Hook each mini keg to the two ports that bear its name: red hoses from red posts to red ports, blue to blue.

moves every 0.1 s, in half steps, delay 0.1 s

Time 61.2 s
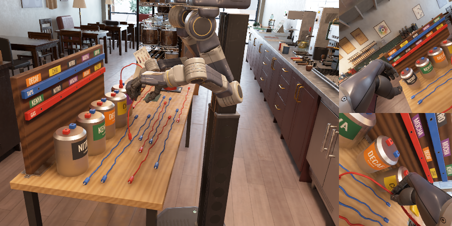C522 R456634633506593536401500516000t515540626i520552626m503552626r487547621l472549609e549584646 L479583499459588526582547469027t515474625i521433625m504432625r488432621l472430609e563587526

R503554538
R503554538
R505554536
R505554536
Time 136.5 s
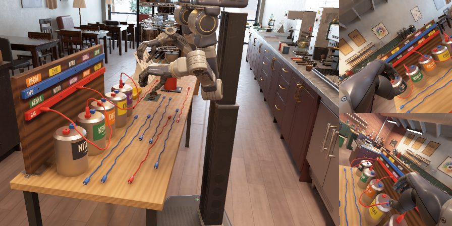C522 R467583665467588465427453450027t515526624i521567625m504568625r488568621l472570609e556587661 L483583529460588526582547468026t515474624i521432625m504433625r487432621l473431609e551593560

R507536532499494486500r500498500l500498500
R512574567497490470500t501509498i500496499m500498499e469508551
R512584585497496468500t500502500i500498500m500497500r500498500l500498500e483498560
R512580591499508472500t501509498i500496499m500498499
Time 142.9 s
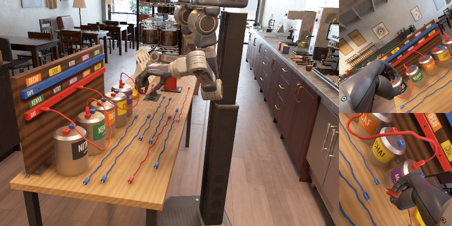C522 R464638686512597519404517477011t516535624i522561626m503560625r487556622l472557609e553589659 L483583529460588526582547468026t515474624i521432625m504433625r487432621l473431609e551593560

R497448406519470506500
R498448410519472510500
R498450412519474514500
R496454416518476516500
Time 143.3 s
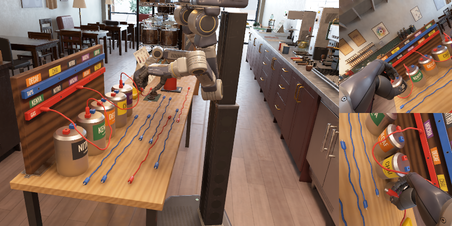C522 R463626666500593536411516458011t516535624i522562626m503560625r487556622l472557609e560584666 L483583529460588526582548468026t515474624i521432625m504433625r487432621l473431609e551593560

R497458422516478519500
R495462428516482519500
R492464430516482521500
R479466428516482523500
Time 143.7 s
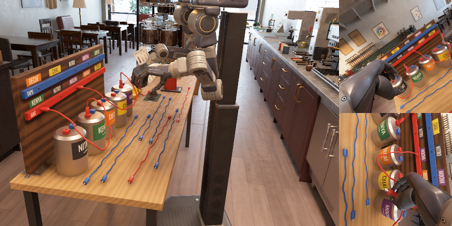C522 R461618651484588545415511448011t516535624i522562626m503560625r487556622l472557609e561583671 L483583529460588526582548468026t515474624i521432625m504433625r487432621l473431609e551593560

R467468427516484525500
R453470426516484527500
R443472427516484527500
R435472428516486525500
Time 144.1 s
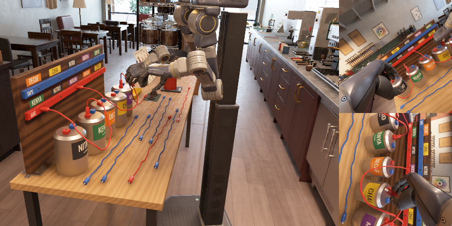C522 R451609632459574553423502437011t516535624i522562626m503560625r487556622l472557609e551588671 L483583529460588526582548468026t515474624i521432625m504433625r487432621l473431609e551593560

R431474428516486525500
R429474428516488523500
R429476428514488521500
R428484432516488521500
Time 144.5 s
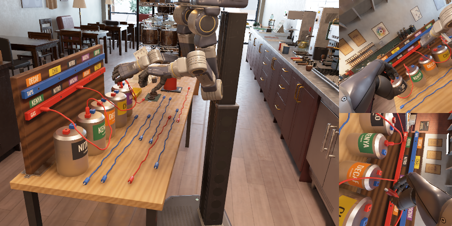C522 R435603616442558557429497430011t516535624i522562626m503560625r487556622l472557609e533595664 L483583529460588526582547468026t515474624i521432625m504433625r487432621l473431609e551593560

R426496440520488520500
R430522460522490520500
R440546483522492520500
R460550502518492516500
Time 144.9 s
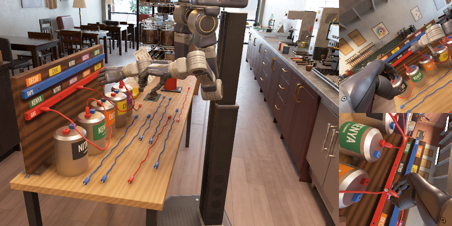C522 R419603605431542559434498425011t516535624i522562626m503560625r487555622l472557609e518596655 L483583529460588526582547468026t515474624i521432625m504433625r487432621l473431609e551593560

R479540508511494511500
R493524509
hold
hold
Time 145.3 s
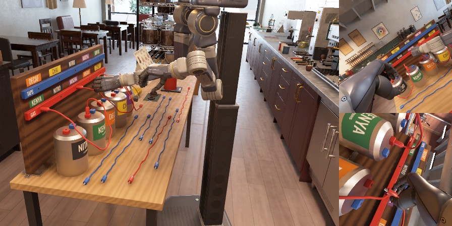C522 R413611605426530560437500422011t516535624i522562626m503560625r487555622l472557609e517596655 L483583529460588526582548468026t515474624i521432625m504433625r487432621l473431609e551593560

hold
hold
hold
R502498504
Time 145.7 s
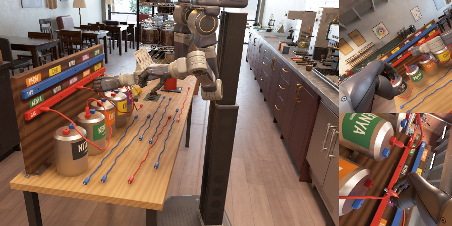C522 R413611605426530560437500422011t516535624i522562626m503560625r487555622l472557609e517596655 L483583529460588527582547468026t515474624i521432625m504433625r487432621l473431609e551593560

R504496504
R502496504
R502498502
hold
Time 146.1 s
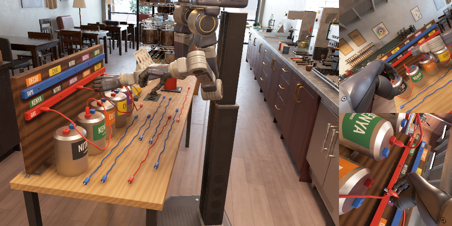C522 R413611606426530560437500422011t516535624i522562626m503560625r487555622l472557609e517596655 L483583529460588527582548468026t515474624i521432625m504433625r487432621l473431609e551593560

hold
R504508500507500507500
R508520499513500513500
R510524499515500515500
R510522499514500517500
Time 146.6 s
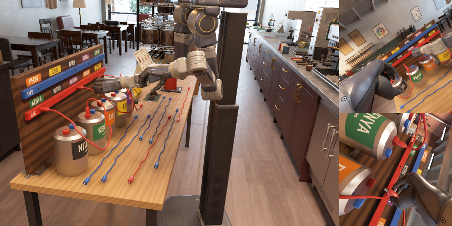C522 R413612606425525561437500422011t516535624i522562626m503560625r487555622l472557609e517596655 L483583529460588527582548468026t515474624i521432625m504433625r487432621l473431609e551593560

R508522497514500517500
R506522497513500513500
R506520499509500507500
R504518502
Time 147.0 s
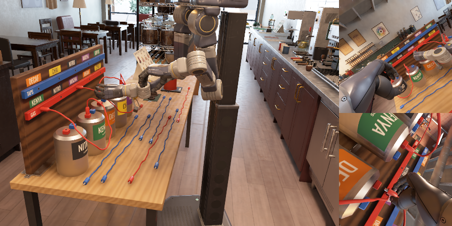C522 R415618605423507563437501422011t516535624i522562626m503560625r487555622l472557609e516596655 L483583529460588526582547468026t515474624i521432625m504433625r487432621l473431609e551593560

R502514502
R502510502
R502508502
R500508502
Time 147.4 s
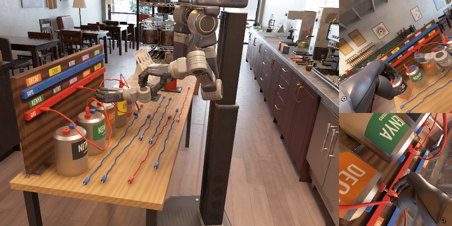C522 R415621605423506563437502422011t516535624i522562626m503560625r487555622l472557609e515596654 L483583529460588527582548468026t515474624i521432625m504433625r487432621l473431609e551593560

R500510502498500502500
R502510502496500502500
R504508504496500500500
R502508504t503529487i498482493m501490496l500499500
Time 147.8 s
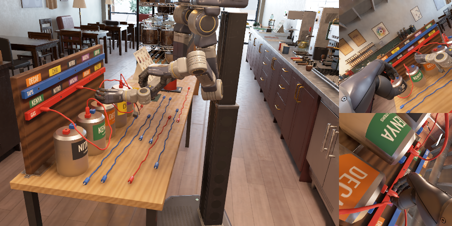C522 R415622605423505563437500422011t515535624i522562626m503561625r487556622l472557609e514596654 L483583529460588527582548468026t515474624i521432625m504433625r487432621l473431609e551593560

hold
hold
Rt505533484i498479492m501488495
R502508502500500500500t507544474i498472487m501485493
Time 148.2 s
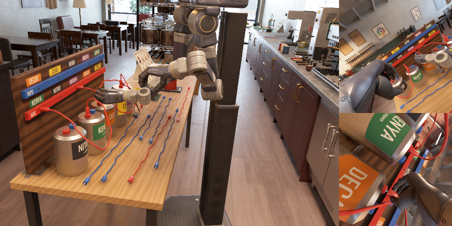C522 R415622605423506563437499422011t515535624i522562626m503561626r487556622l472556609e514596654 L483583529460588527582548468026t515474624i521432625m504433625r487432621l473431609e551593560

R504516504494500503500t507545472i499471487m501484493
R504526504491500507500i499471486r500497499
R502530504489500507500t508545471i499470486m502483492l500499500
R502536504488498505500
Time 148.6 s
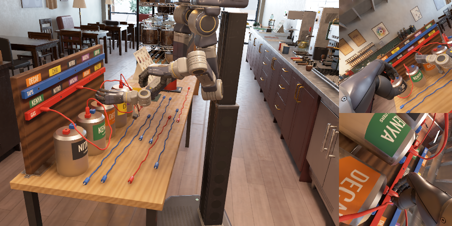C522 R415624605423504563437493423010t513537623i520562626m502561626r487557622l472556609e514595653 L483583529459587526582548468026t515474624i521432625m504433625r487432621l473431609e551593560

Rt510545472r502490496l500499500
R502524504498500496500
hold
hold
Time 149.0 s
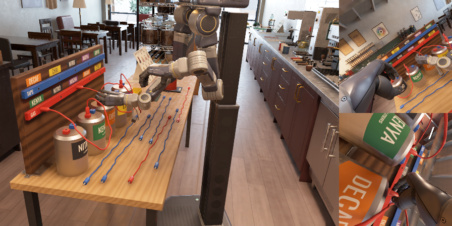C522 R415625605422504562438486423010t511537623i521561626m501562626r486556623l472555609e512595653 L484583529459587526582548468026t515474624i521432625m504433625r487432621l473431609e552593560

hold
hold
hold
R502518504500500496500
R502510504500500498500
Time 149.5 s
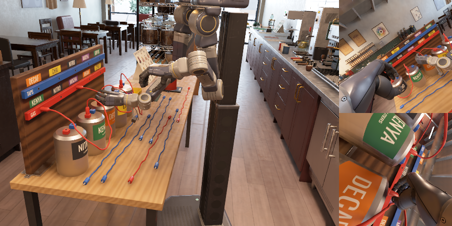C522 R415625605422504562438486423010t511537623i521561626m501562626r486556622l472554609e512595653 L484583529459587526582548468026t515474624i521432625m504433625r487432621l473431609e551593560

R502504502
R502498502500500500500t510545473m503483492
R502498502t508535483i499478491m503487494r501496498l500503500
Rt504510496i500493497m502497497r501505499l500509500
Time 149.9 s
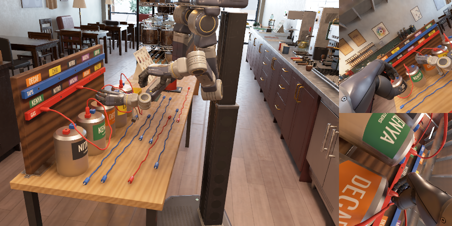C522 R415625605422504563438487423010t512537623i521561626m502561626r487556622l472554609e513595653 L483583529460588527582548468026t515474624i521432625m504433625r487432621l473431609e551593560

Rt503492501i500505499m501505499r501509499l500512500
Rt502490501i500506499m501506499r501510499
Rt502489501i500506499m501505499r500508500l501507500
Rt501494501i500503500r500504500
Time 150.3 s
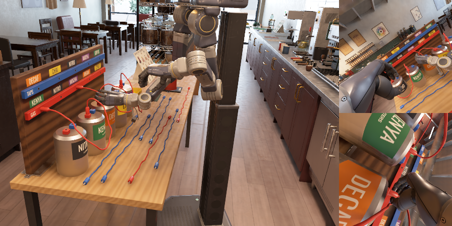C522 R415625605422504563438487423020t515531624i521565625m504566625r488565621l472566609e513595653 L483583529460588526582548468026t515474624i521432625m504433625r487432621l473431609e551593560

Rt500498500m500501500r500501500l500503500
R506496499t500501500i500499500m500499500
R525488484498500498500
R543476468494500497500m500499500
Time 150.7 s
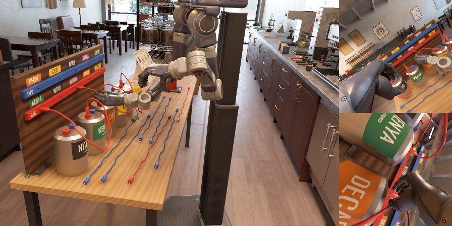C522 R415625605422504563438486423028t515526624i521568625m504568625r488568621l472570609e513595653 L483583529460588527582548468026t515474624i521432625m504433625r487432621l473431609e551593560

R553456461487498489500
R553436463480498482500
R546422472474496478500
R539422486469496473500
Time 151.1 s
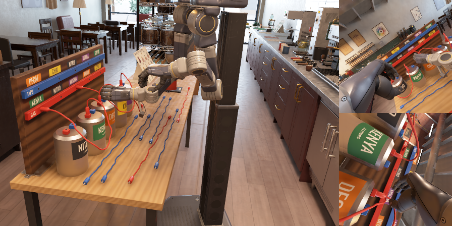C522 R426616597422516561437484424026t515526624i521567625m504567625r488568621l472570609e516596655 L483583529460588527582548468026t515474624i521432625m504433625r487432621l473431609e551593560

R535436513465494469500
R534452537463490469500
R531468557465488471500
R528478566467488473500
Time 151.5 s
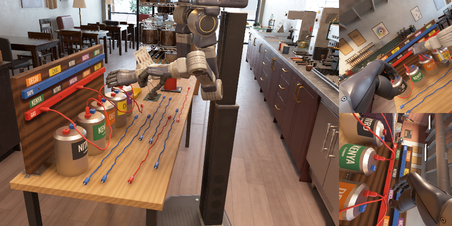C522 R434603598427548548437479425026t515526624i521567625m504567625r488568621l472570609e525596661 L483583529460588527582548468026t515474624i521432625m504433625r487432621l473431609e551593560

R526482560472490476500
R523484550476492478500
R518488545480492480500
R516490543480494482500
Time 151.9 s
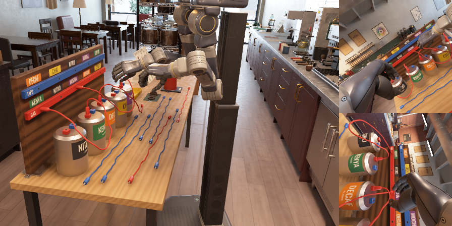C522 R440600610435570529439475425026t515526624i521567625m504567625r488568621l472570609e540592668 L483583529460588527582548468026t515474624i521432625m504433625r487432621l473431609e551593560

R518490543482496482500
R520488542484496481500
R520488544484496481500
R520486544482498482500
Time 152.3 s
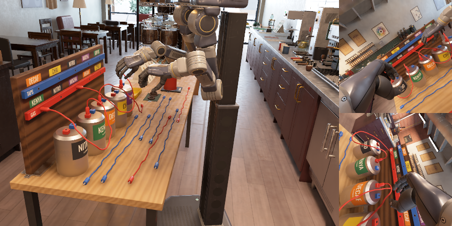C522 R444598619445582516438473426026t515526624i521567625m504567625r488568621l472570609e548590669 L483583529460588527582548468026t515474624i521432625m504433625r487432621l473431609e551593560

R522484546482500482500
R525484550482502482500
R527482556480502482500
R530480560480504482500
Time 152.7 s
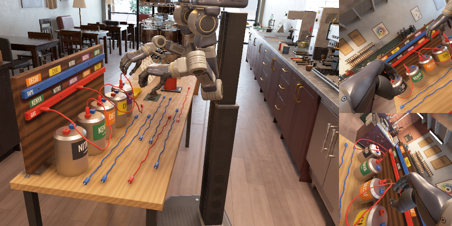C522 R449595629457590504435472429026t515526624i521567625m504567625r488568621l472570609e552588669 L483583529460588526582548468026t515474624i521432625m504433625r487432621l473431609e551593560

R532478561480506484500e515496485
R532478561479506488500
R532478563477506492500
R534478565477506494500
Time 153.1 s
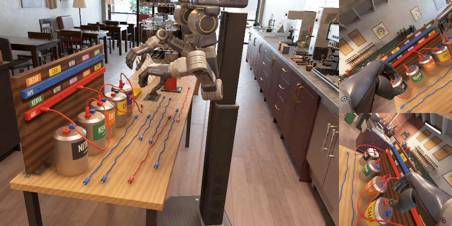C522 R456590643467594491429469437026t515526624i521567625m504567625r488568621l472570609e556587665 L483583529460588526582548468026t515474624i521432625m504433625r487432621l473431609e551593560

R534478567476504496500
R534478569476502498500
R532480565476500502500
R527486556478500504500
